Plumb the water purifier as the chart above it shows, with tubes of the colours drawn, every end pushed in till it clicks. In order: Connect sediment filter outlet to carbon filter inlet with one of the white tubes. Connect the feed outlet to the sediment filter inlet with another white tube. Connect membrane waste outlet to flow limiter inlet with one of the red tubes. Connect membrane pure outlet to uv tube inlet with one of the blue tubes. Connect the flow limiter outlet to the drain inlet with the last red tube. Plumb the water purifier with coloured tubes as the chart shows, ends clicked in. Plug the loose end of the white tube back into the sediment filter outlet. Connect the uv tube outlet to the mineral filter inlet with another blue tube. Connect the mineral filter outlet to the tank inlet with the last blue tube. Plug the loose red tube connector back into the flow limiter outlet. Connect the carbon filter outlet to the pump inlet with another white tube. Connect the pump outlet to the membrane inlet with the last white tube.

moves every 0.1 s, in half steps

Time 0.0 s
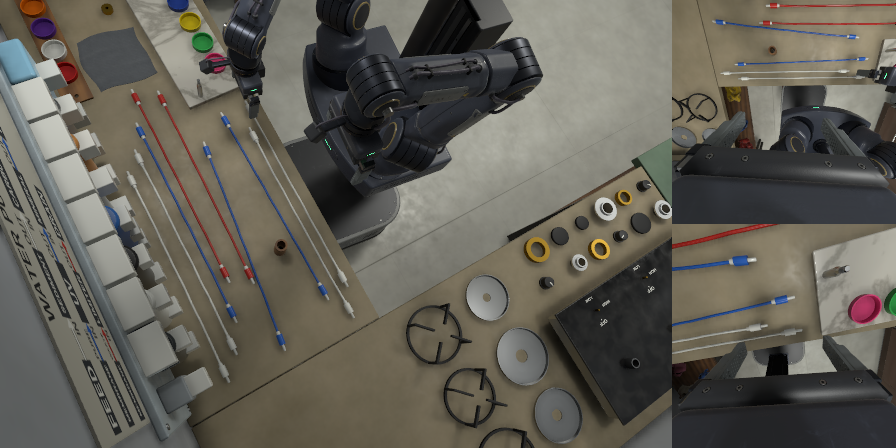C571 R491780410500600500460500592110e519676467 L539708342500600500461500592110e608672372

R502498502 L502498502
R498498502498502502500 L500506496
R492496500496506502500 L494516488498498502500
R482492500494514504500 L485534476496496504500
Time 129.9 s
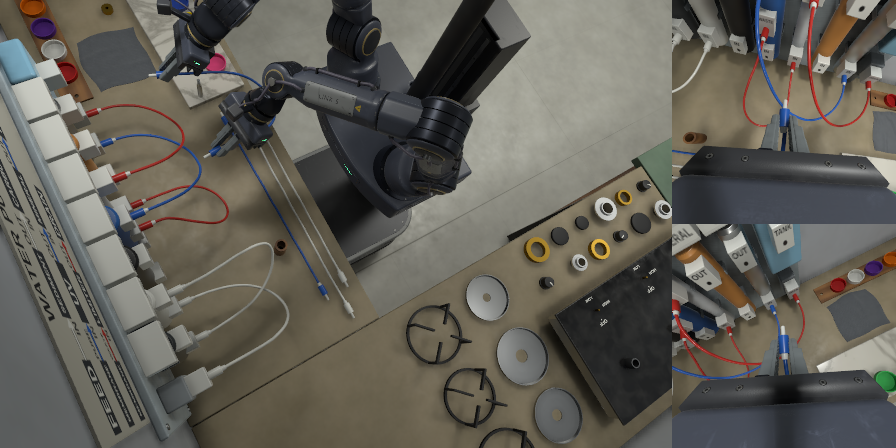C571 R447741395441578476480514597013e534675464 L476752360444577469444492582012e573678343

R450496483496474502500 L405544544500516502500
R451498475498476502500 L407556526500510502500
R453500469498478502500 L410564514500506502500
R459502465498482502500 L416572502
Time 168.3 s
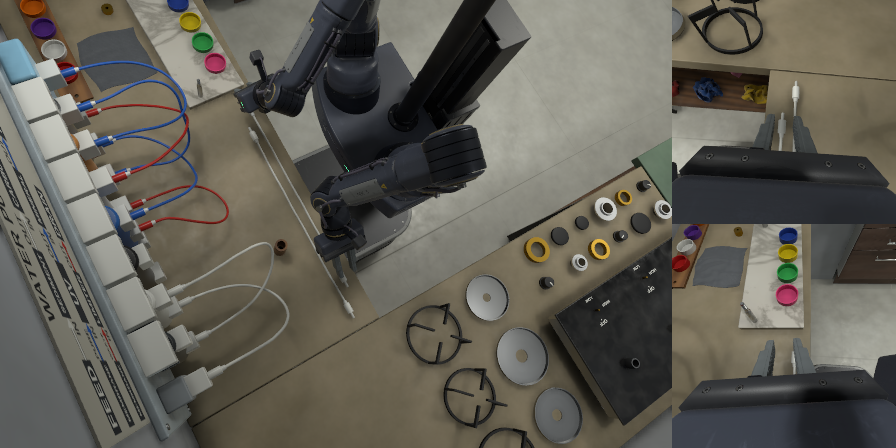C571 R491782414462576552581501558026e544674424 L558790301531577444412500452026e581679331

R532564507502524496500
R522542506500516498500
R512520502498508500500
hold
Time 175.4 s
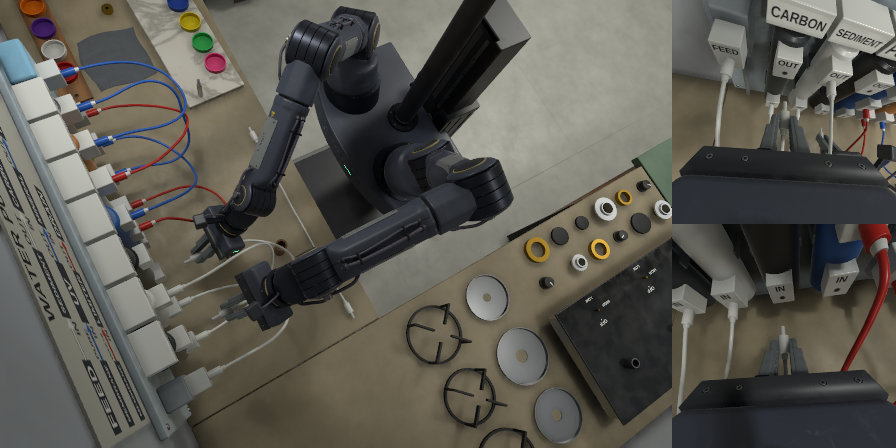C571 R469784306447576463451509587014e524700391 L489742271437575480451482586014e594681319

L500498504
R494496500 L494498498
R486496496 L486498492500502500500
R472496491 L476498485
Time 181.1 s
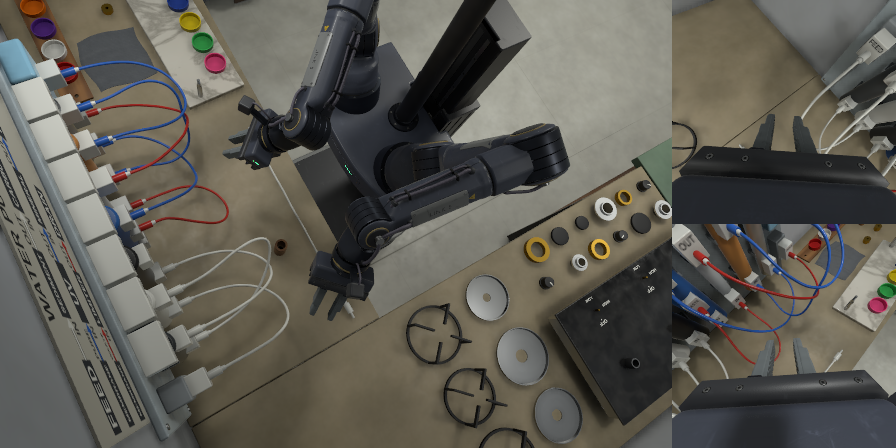C571 R485745358439578514528505596026e544675421 L534738270477579442404491526026e618675333

R520572578504538498500 L564582521500460494500
R520578578502538500500 L560588521498460494500
R520576574502538500500e494506484 L554586521498462496500
R522574570502538500500 L549586523498462496500
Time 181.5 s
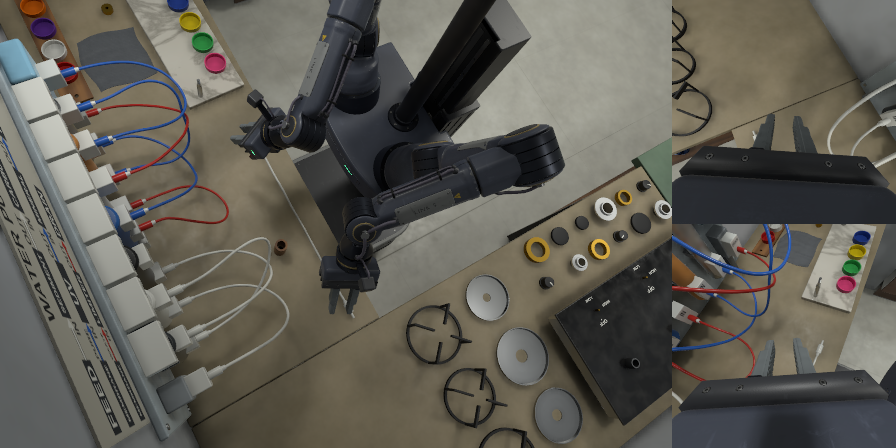C571 R489760373445577531552503585026e544676419 L546755273497579438400495498026e614675332

R522574568502538498500 L544586521500462496500
R523574563502538498500 L542586521500460496500
R523572559502538500500 L541584523498460496500
R525572553502538500500 L537584523498462496500
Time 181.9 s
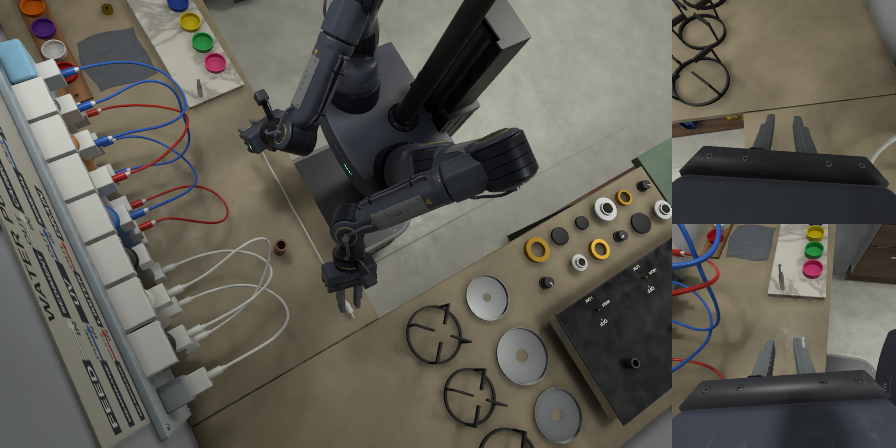C571 R494777388457577548576501566026e543679412 L556775278519578440405498468026e600676329

R523570547502534498500 L535582523498468496500
R519554536502524498500 L526562517500476498500
R515538526500516500500 L518544516500484498500
R510518514500508500500 L508520508500490500500
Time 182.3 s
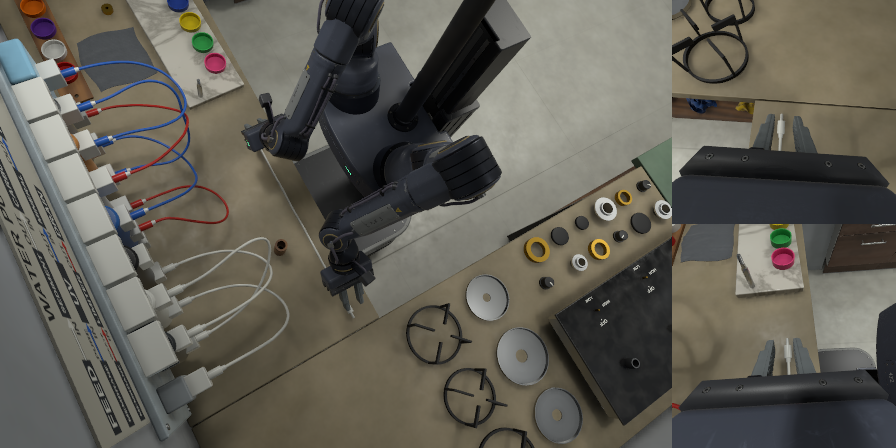C571 R497788394467576556586500551026e541683405 L561788281530577443412500453026e586679326

hold
L500498502
hold
hold
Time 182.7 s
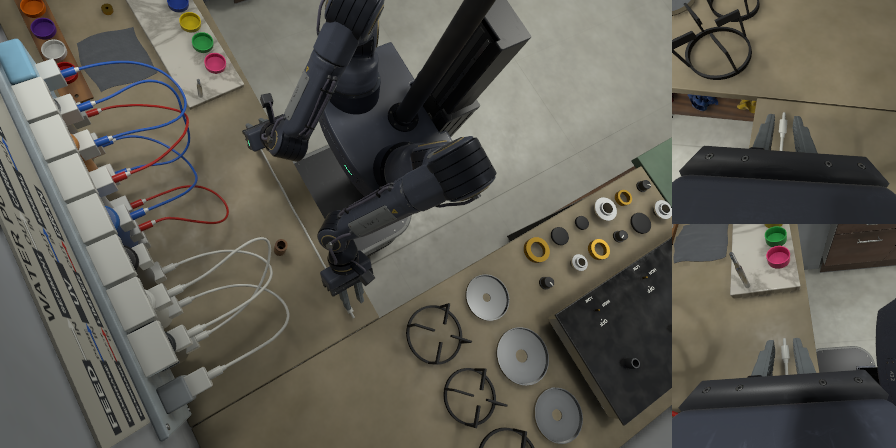C571 R498790395469576556587500549026e541683405 L562790281532577444413500450026e585679326

R500508502 L500508502
R500520500 L500520502
R502536500500502500500 L500536500
R504548498 L500546500
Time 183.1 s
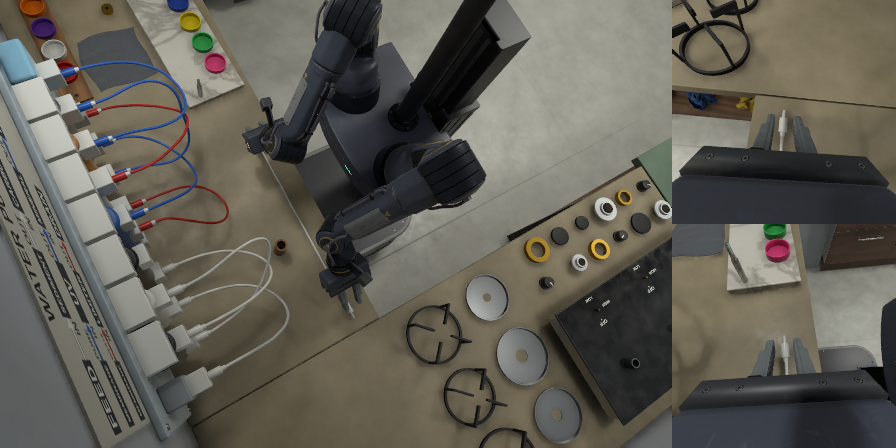C571 R498795395469576557588500548026e540685402 L562795281532577444413500450026e581681325

R502552500 L500550500
R502548500 L500546502
R502538502 L502536502
R502528502 L502526502
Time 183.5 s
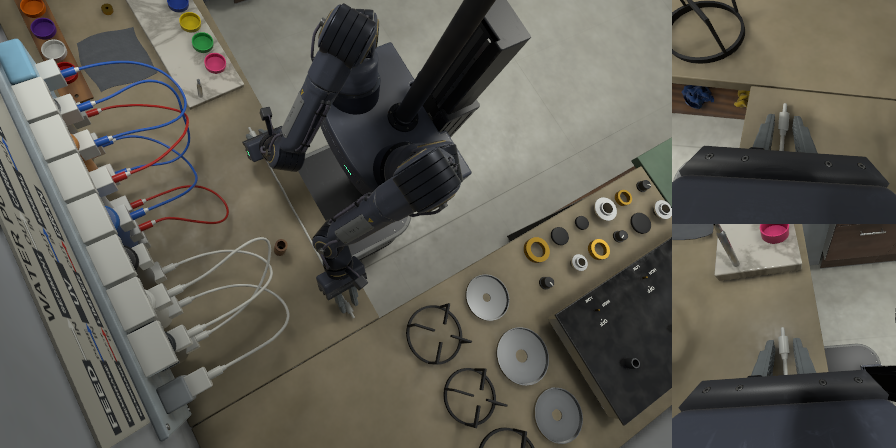C571 R498804395469576557588500548026e539691394 L562804281532577444413500450026e572686323

R500516502 L502514502
R500508502 L500508502
hold
hold
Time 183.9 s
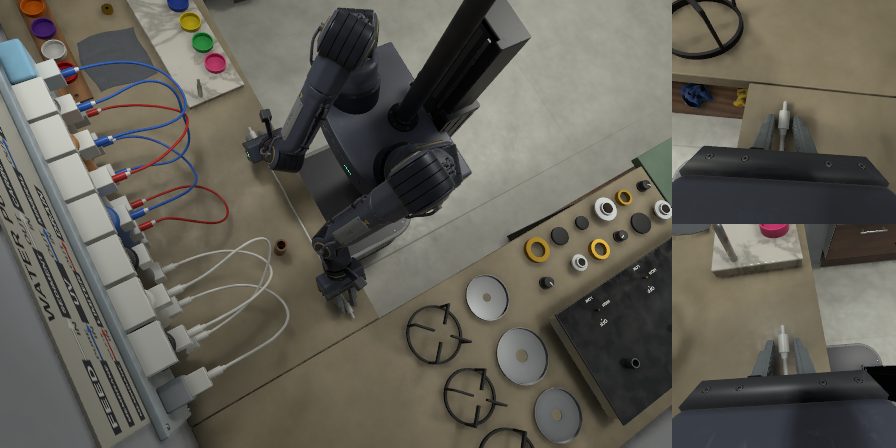C571 R498806395469576557588500548026e538692393 L562806281532577444413500450026e570688322

hold
R502500502500500500474 L500498502500500500474
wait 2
R500498502 L502498504
hold
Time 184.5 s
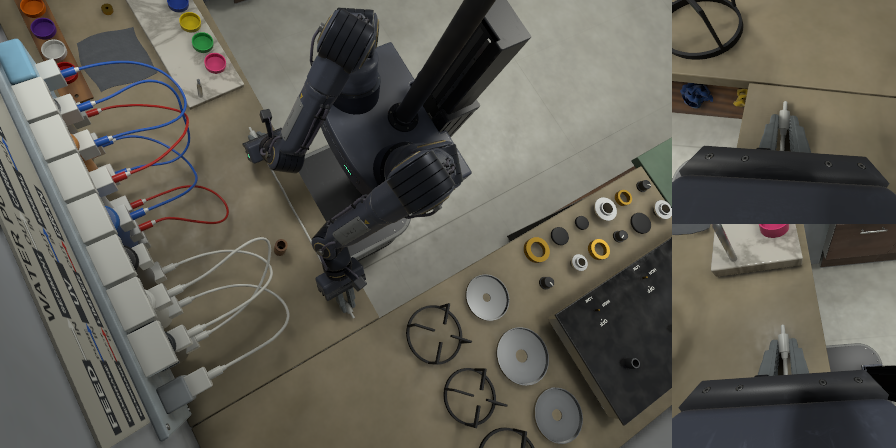C571 R498806395469576557588500548014e538693393 L562806281532577445413500450014e570688322

hold
hold
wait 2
R500482502 L500482502
R500466502 L500464502
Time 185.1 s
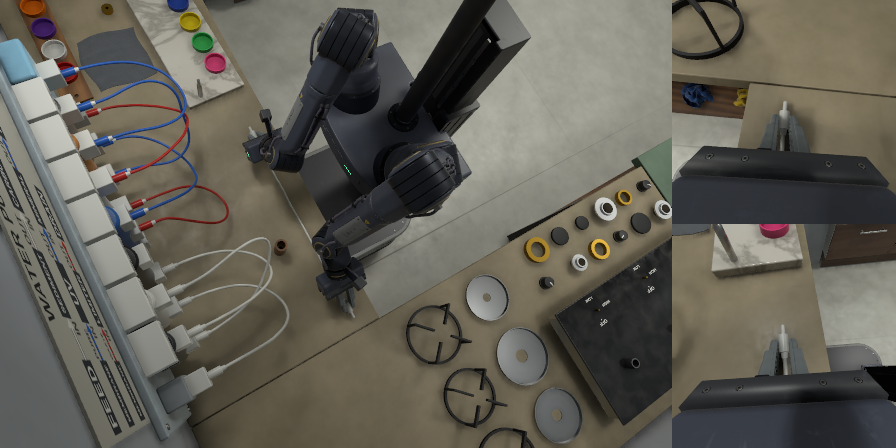C571 R498806395469576557588500548014e539692393 L562806281532577445413500450014e570687323

R502450500498498500500 L502448502
R504442498500496500500 L500440502500504500500
R504428484500486500500e513464548 L496426500500512500500
R503416470500474500500e519462554 L492412498498518500500
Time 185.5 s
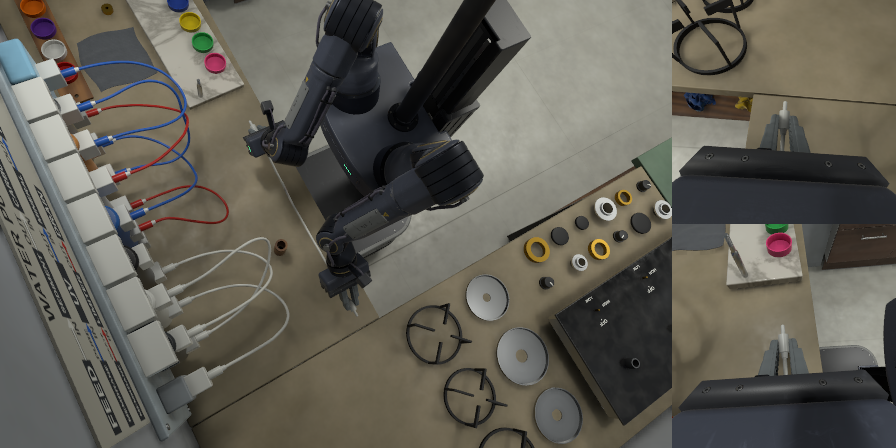C571 R498795394468577556586500550014e541685402 L562795281531577444412500452014e582680326

R505408456500464500500e523462557 L490402496498526500500
R505408450500458502500 L488398496500530500500
R505408442500452502500 L486398494500534500500
R503414438500452500500 L484402494500532500500
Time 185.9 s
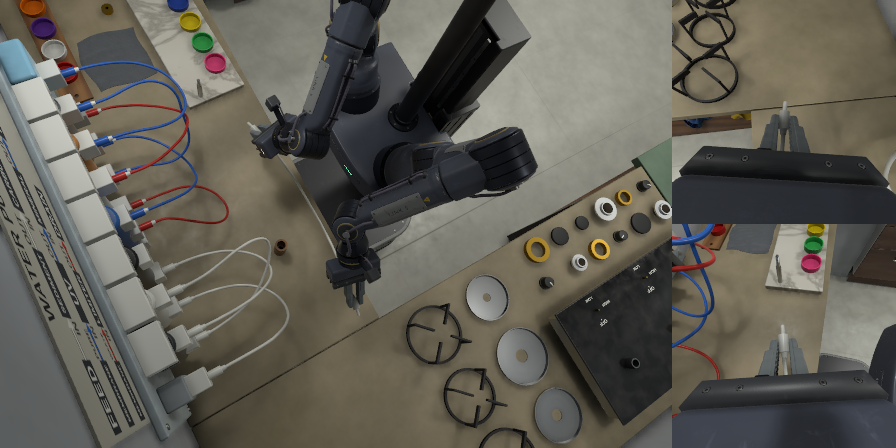C571 R499774383452577543567500574014e546678414 L559773280518577439404500472014e605675331

R501424434500452500500 L482410494498530500500
R496430428500452500500 L478416496498528500500
R494432420500450500500 L476418497498528502500
R492434414500448500500 L474422497500526504500
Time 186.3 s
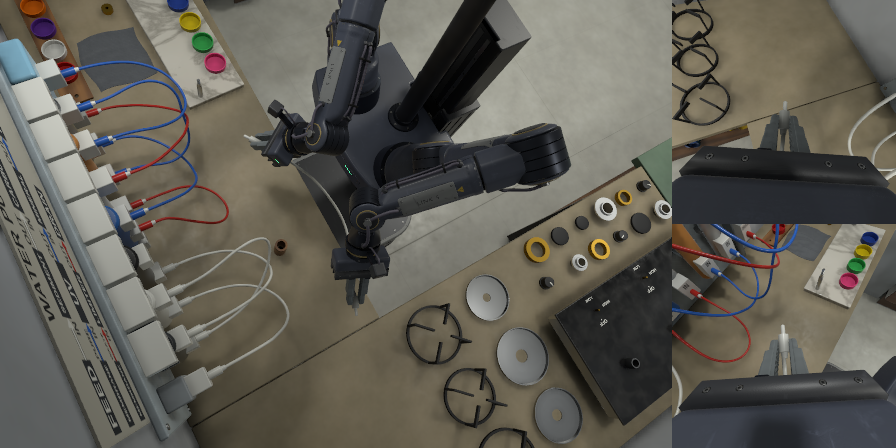C571 R499760368441577525538500592014e547675420 L555756279504577436400499492014e620675334

R488442408500446500500 L470424497500526506500
R482454410500448502500 L468434499500524506500
R472472413498450502500 L466444501500522506500
R466490417498452500500 L464454503500520506500
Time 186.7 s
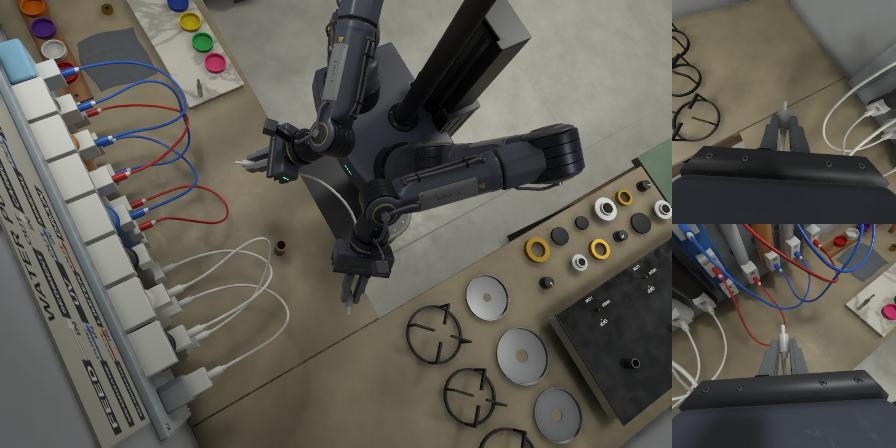C571 R495750349436576502502499600014e545676419 L548742278490577437401495509014e627676335

R456506417500452500500 L462460507500518506500
R452516415502452500500 L458464509500518508500
R444526417502456500500 L454468511500516510500
R442532425502462500500 L454472513502514510500
